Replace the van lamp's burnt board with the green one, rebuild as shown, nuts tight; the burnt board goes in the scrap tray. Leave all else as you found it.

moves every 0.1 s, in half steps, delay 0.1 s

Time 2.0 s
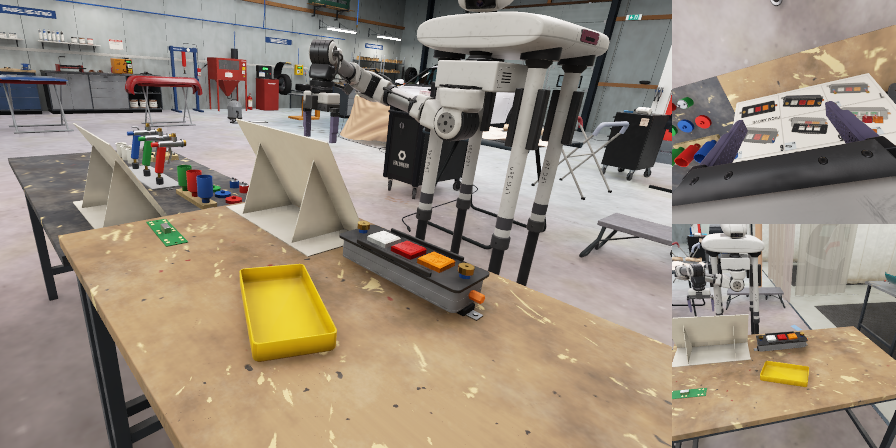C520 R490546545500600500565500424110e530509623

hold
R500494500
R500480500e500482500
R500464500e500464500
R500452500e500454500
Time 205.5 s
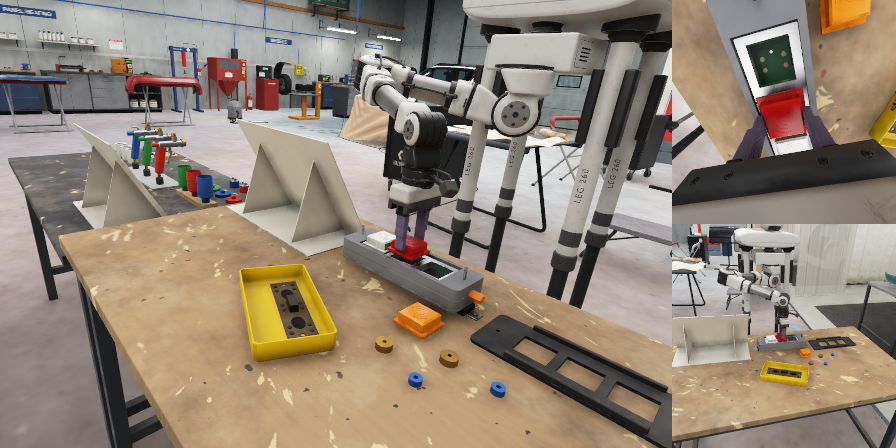C520 R542581439500600500425500433051e523500525

hold
R500502500
R500504500
R498506500
R498506500
R500506500
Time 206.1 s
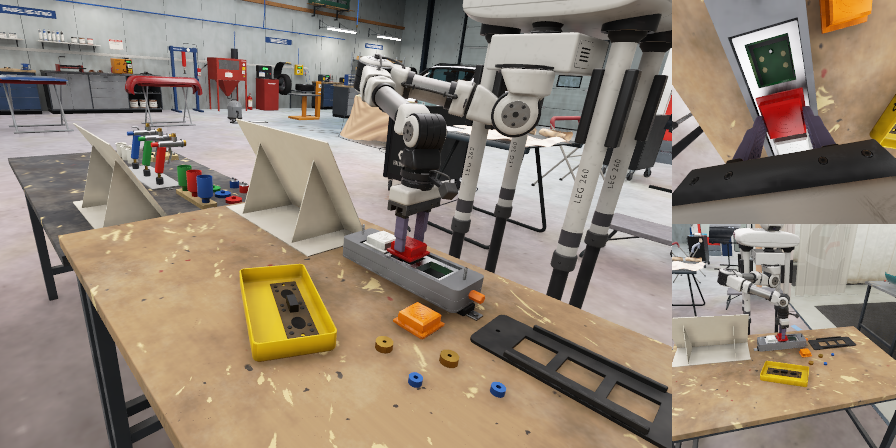C520 R542582439500600500425500433051e523501525

R500508500
R500510500
R500512500
R500512500
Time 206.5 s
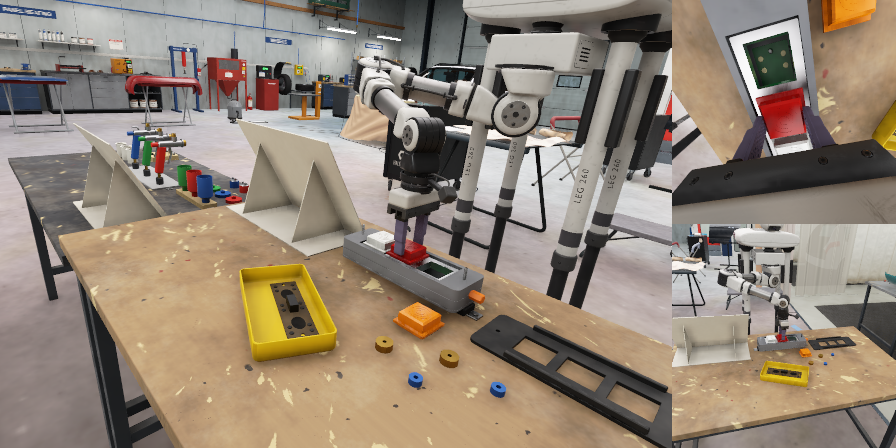C520 R542584439500600500425500433051e523502524

hold
hold
R500500500
hold
hold
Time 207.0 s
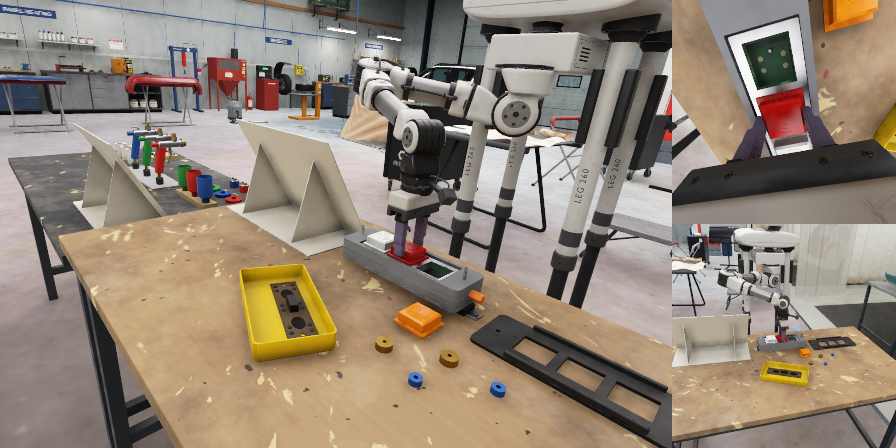C520 R542584439500600500425500433051e523502524

hold
hold
hold
R500500500500500500513
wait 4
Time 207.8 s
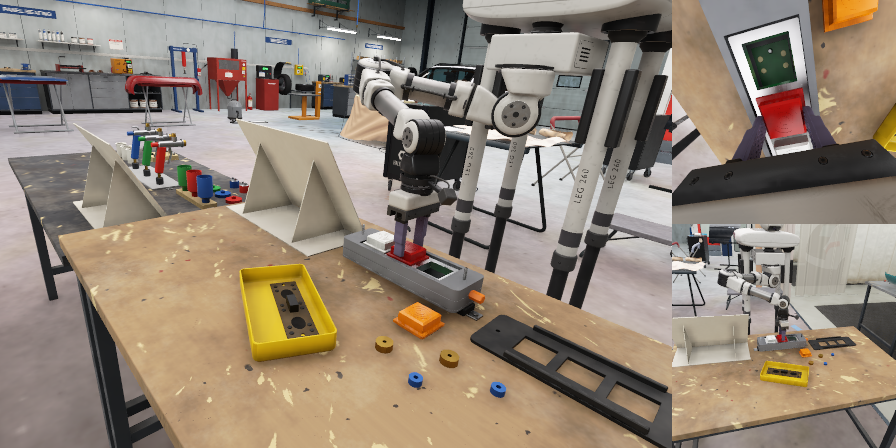C520 R542584439500600500425500433064e523502524

hold
R500490500
R500474500
R499456488
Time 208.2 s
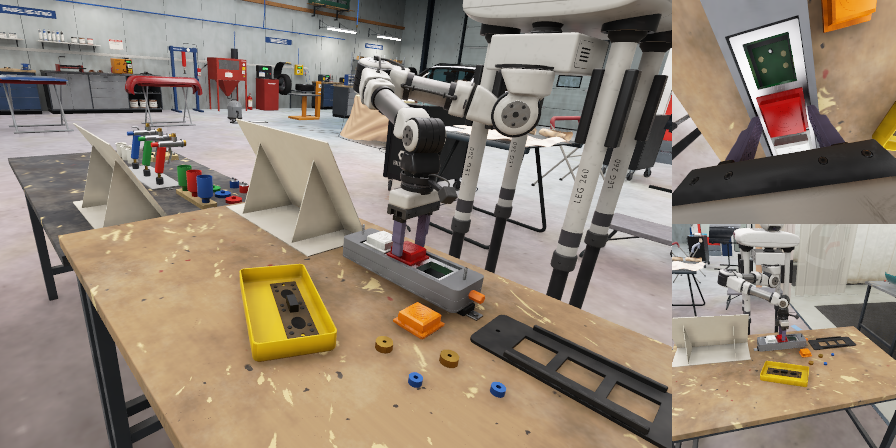C520 R542582439500600500425500434064e523500525

R500442466500500500503
R499450440
R500474416
R499494400
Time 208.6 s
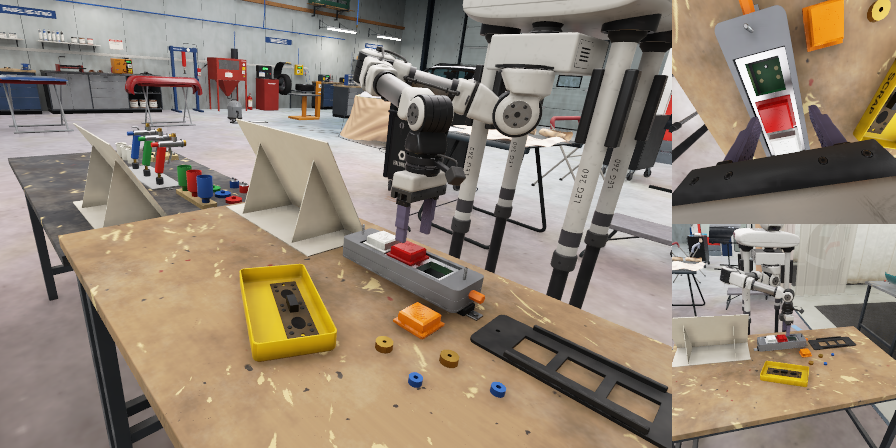C520 R542572427500600500425500434067e522496514

R498502394
R499510398
R499524404
R498546420
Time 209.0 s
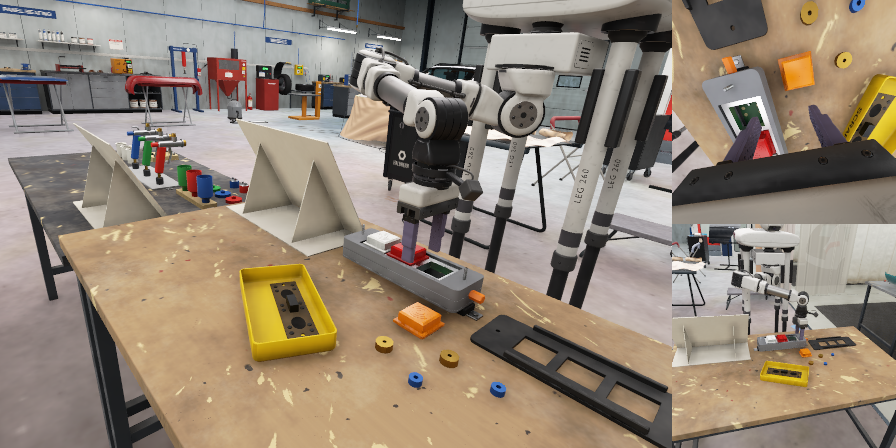C520 R541575406500600501425501434067e520500492

R499568444
R498570470
R499554488
R500534498
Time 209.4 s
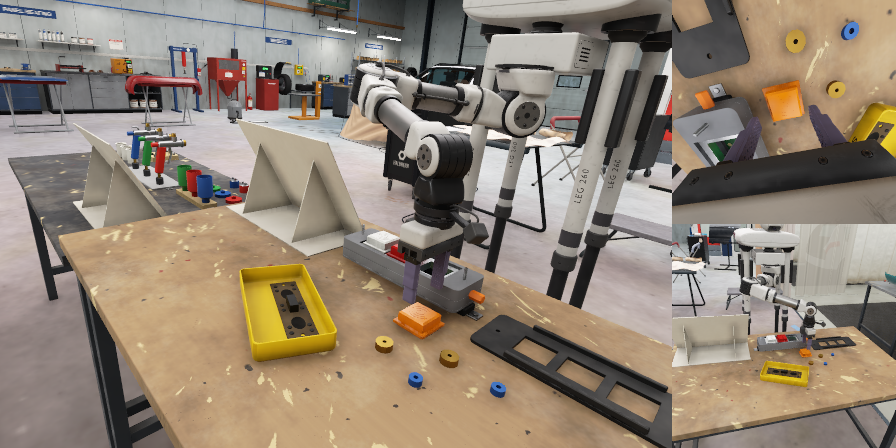C520 R541588398500600501425500433067e520507483

hold
hold
hold
hold
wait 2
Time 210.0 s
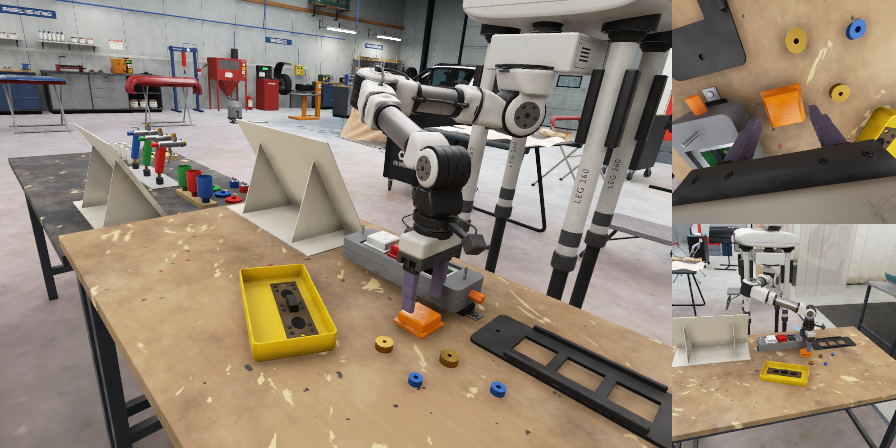C520 R541589398500600500425500433067e520508483

hold
R498518500
R498534500
R500538498
R502530498
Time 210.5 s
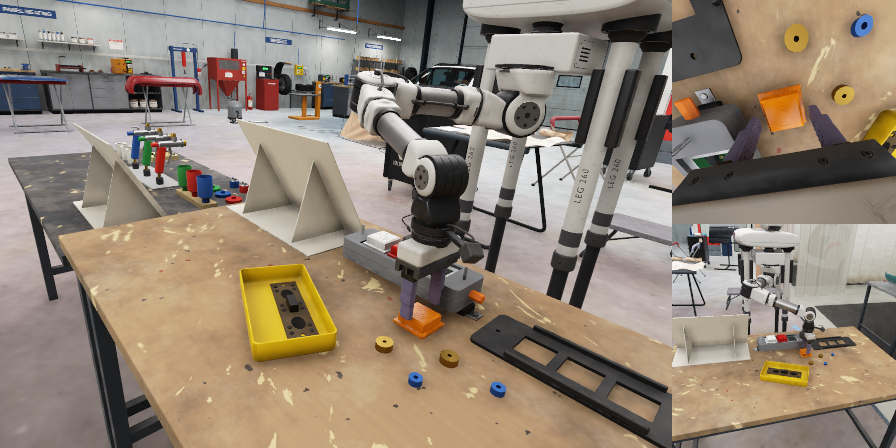C520 R541595398500600500425500433067e520511482

R502516500
R500506502
hold
hold
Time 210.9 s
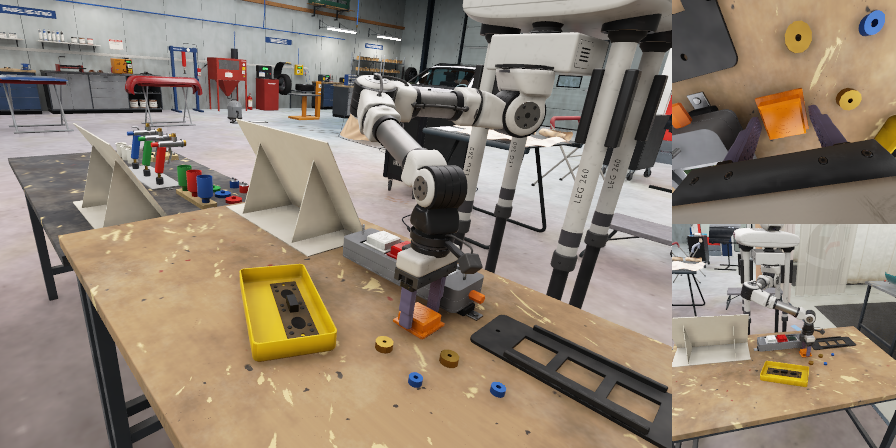C520 R541597398500600500425500433067e520512482

R500500500500500500478
hold
hold
hold
hold
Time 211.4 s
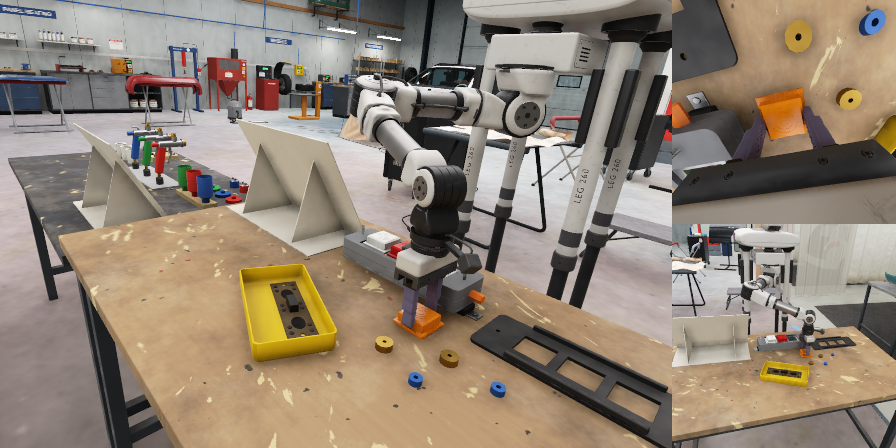C520 R541597398500600500425500433051e520512482

hold
R500496500500500500493
R500482500500500500504
R500462500
R500438500
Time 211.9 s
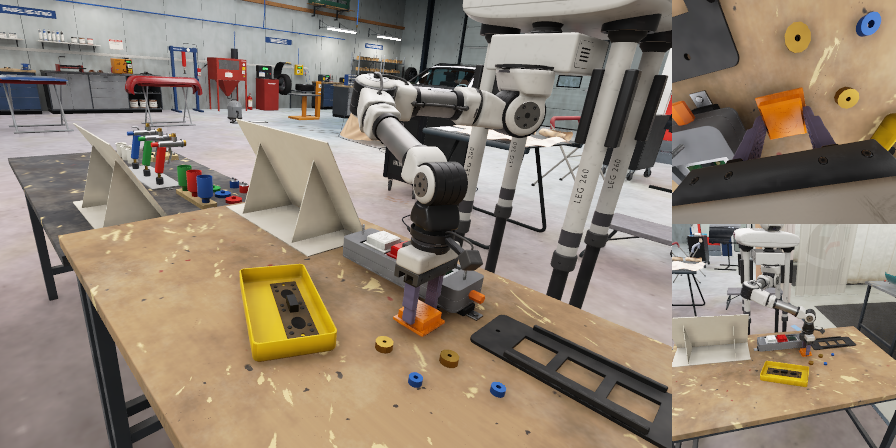C520 R541593398500600500425500433051e520510482

R502420504
R507410518
R514414533
R523434559
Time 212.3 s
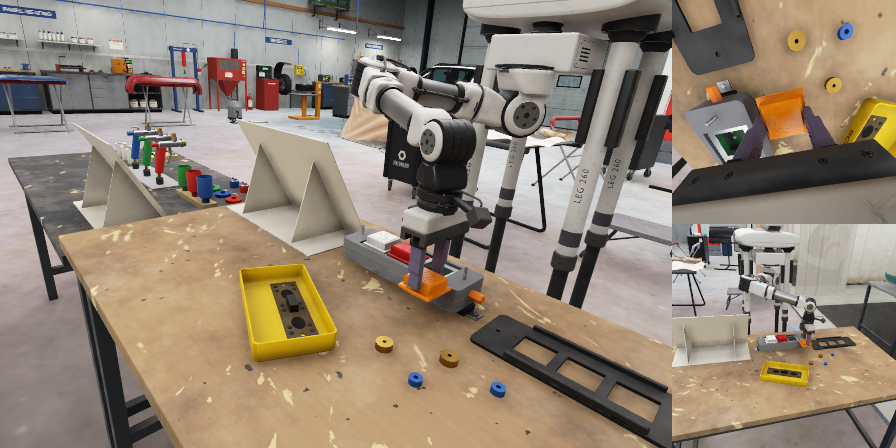C520 R543575401500600500425500434051e520500488

R534458578
R539482588e500486574
R539504588
R532530574
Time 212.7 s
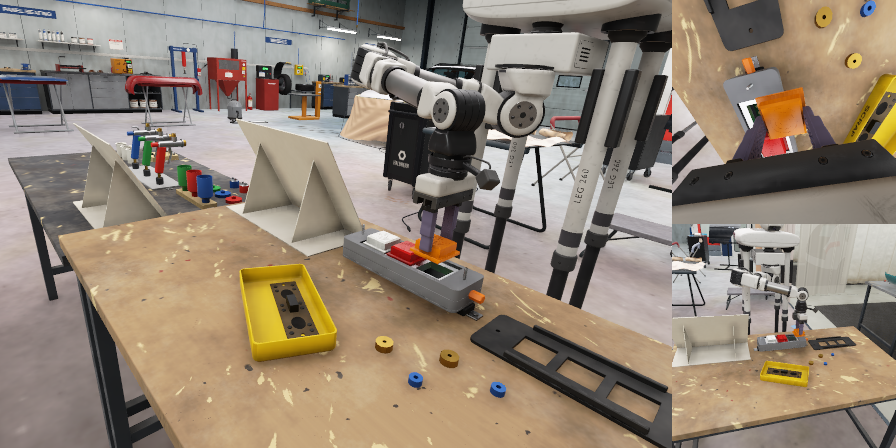C520 R550570419500600500425499433051e521496503

R523552555
R511552527
R505540510
R502522502
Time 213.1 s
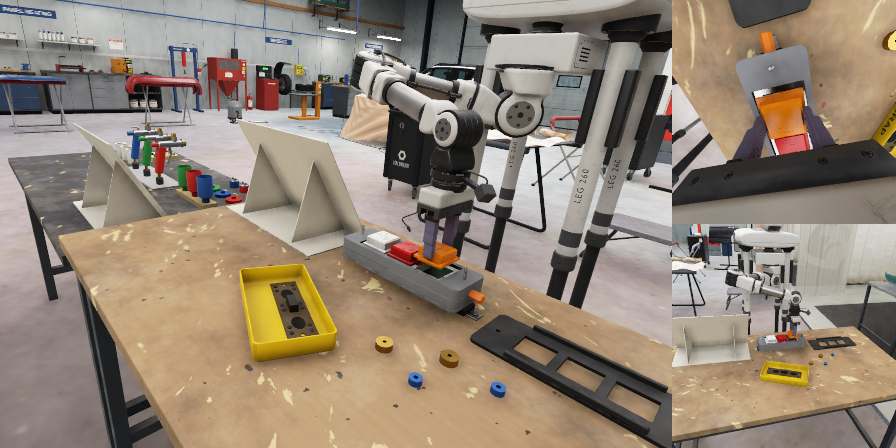C520 R553580426500600500425500434051e520500508

hold
hold
hold
R498502500
R498506500
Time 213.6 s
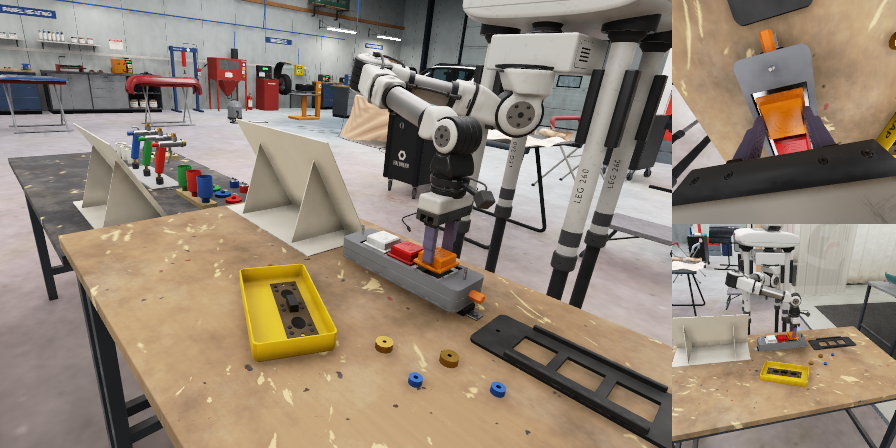C520 R553581426500600500425500433051e520500508

R498508500
R500506500
R500506500
R500510500
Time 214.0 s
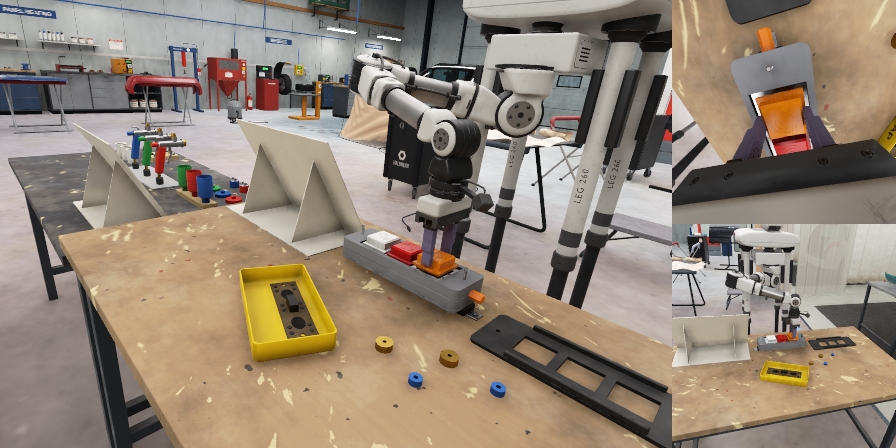C520 R553583426500600500425500433051e520501507

R500512500
R500512500
R500508500
hold
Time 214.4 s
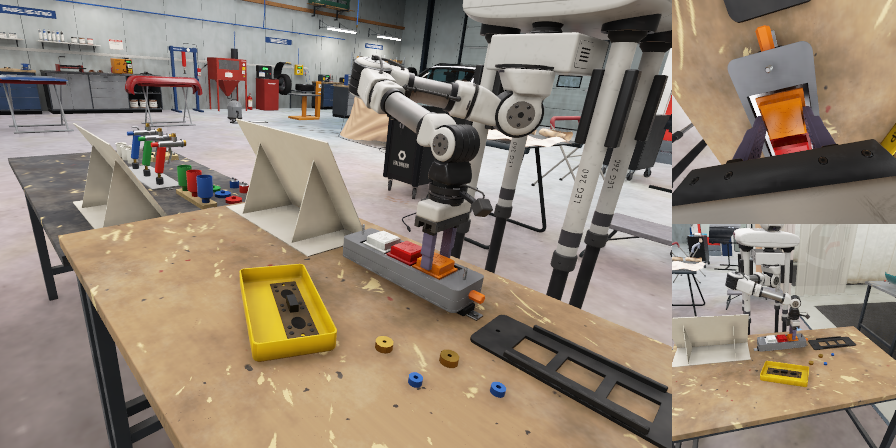C520 R553585426500600500425500433051e520502507

hold
R500500500
hold
hold
hold
R500500500500500500513
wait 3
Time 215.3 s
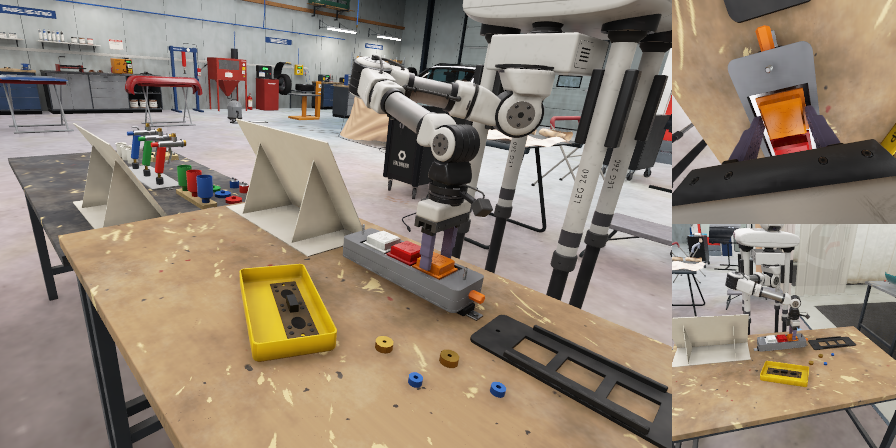C520 R553585426500600500425500433064e520502507

R500498500
R500484500
R502464498500500500460
R513446477500500500460
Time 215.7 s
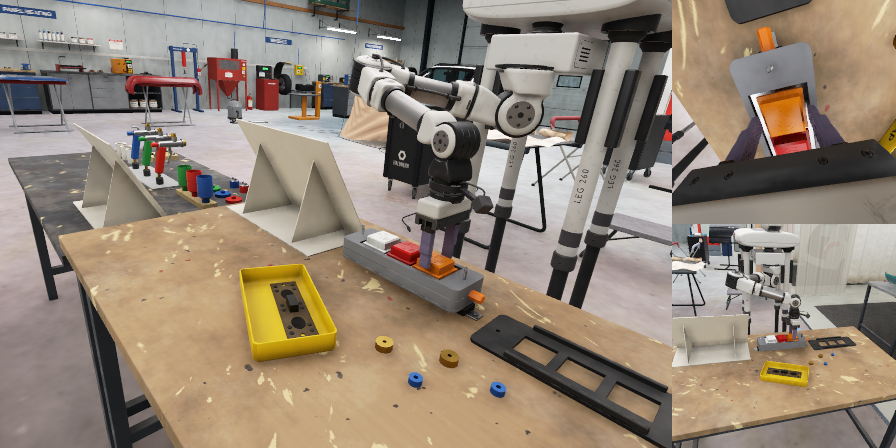C520 R553581426500600500425500434064e520500507

R526440453500500500460
R540460426
R549484407500500500465
R553498399
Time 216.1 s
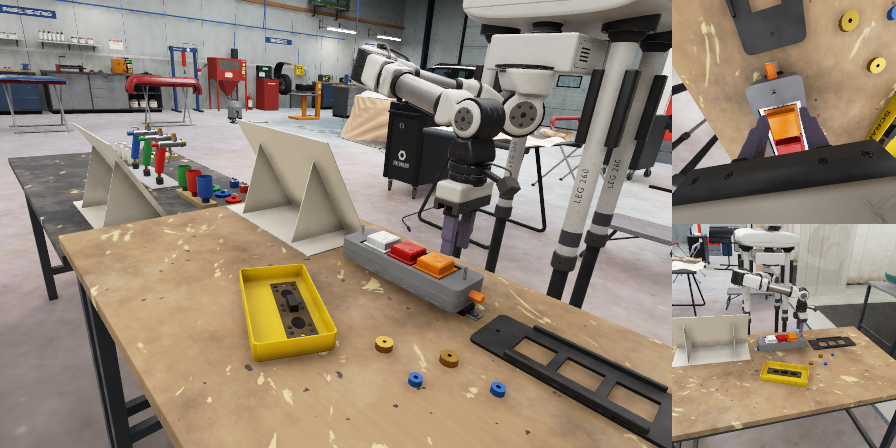C520 R561572412500600500425500434028e521496491

R555500397
R555500399
R555500399
R553502399
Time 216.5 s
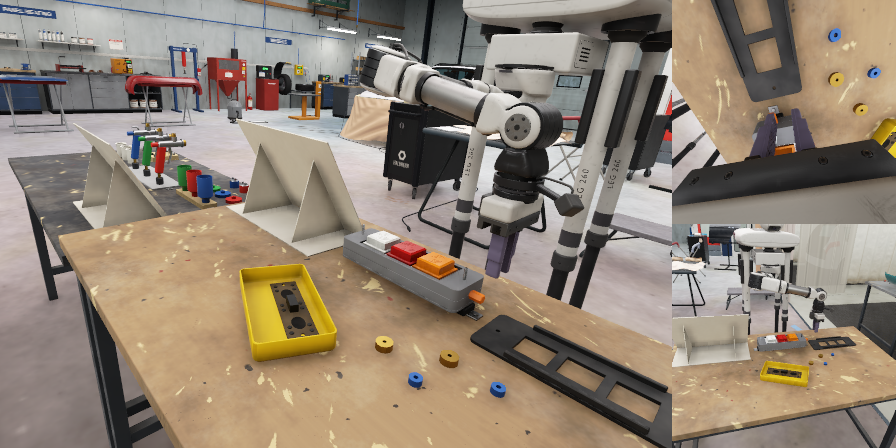C520 R572572390500600501425500434022e526498467

R553502399
R553510401
R551522405
R540550424
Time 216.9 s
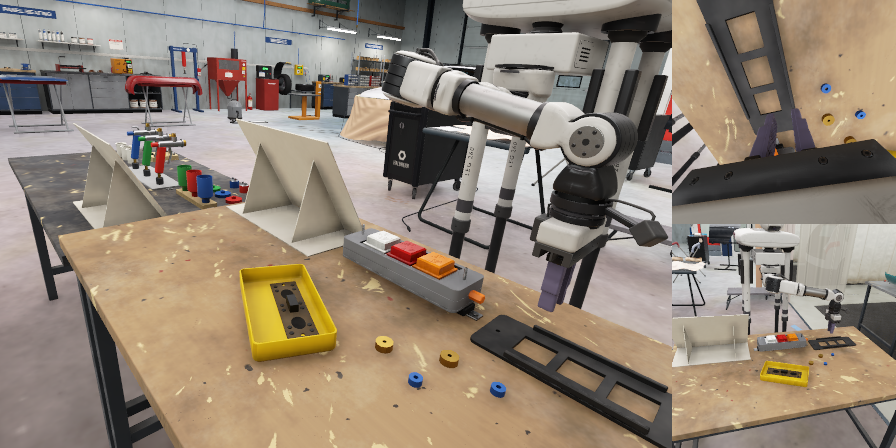C520 R584575369500600501425500434022e537502446

R527574446
R512574471
R503554490
R498528498
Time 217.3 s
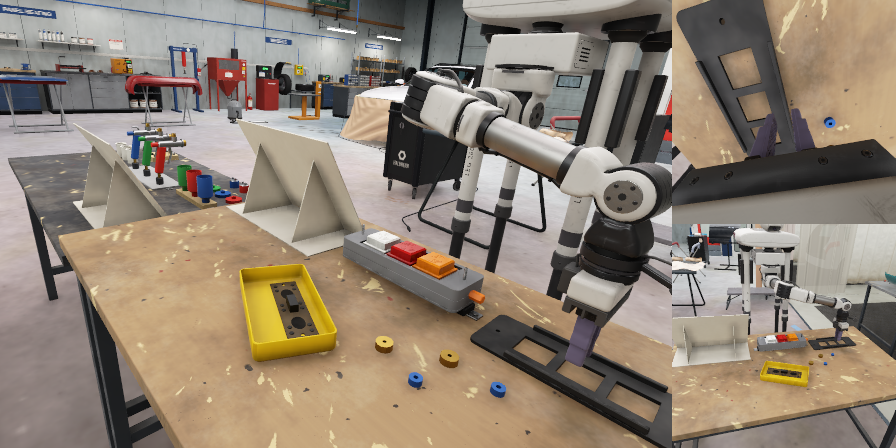C520 R587588362500600500425500433022e543510438

R498512502
hold
hold
hold
hold
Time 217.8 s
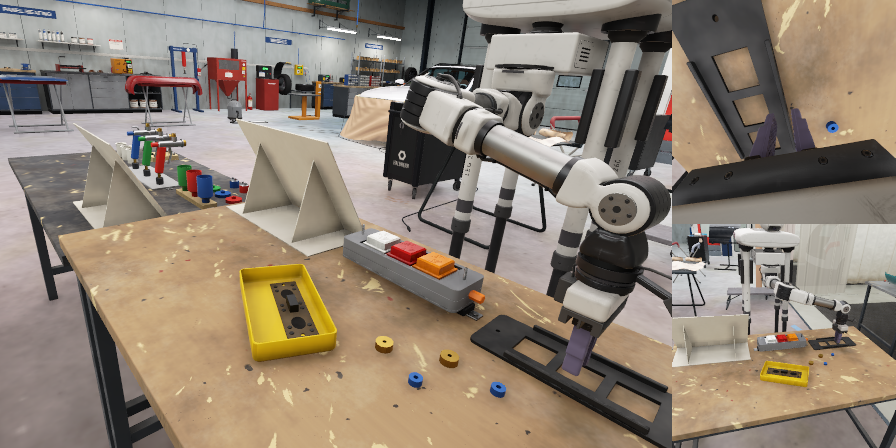C520 R587590362500600500425500433022e542511438

hold
R500512500
R500526500
R500536498
R500538498
R500532500
